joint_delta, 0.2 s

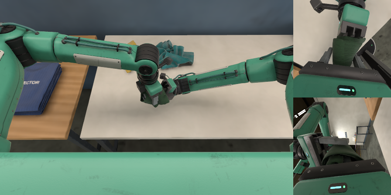R joints 80 30 -126 92 26 69 122, 442 -1 175, -46 86 22, -1 24 -97, 10. L joints 85 20 -97 114 79 -80 33, 453 -17 164, 4 -7 -100, -88 -47 0, 64. Torso joints 687. Base. Head 0 57. Camera 126 -1 664, 54 0 -84, 0 -100 0

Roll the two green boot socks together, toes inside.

R500500500500500500500499 L500499500501500500502498
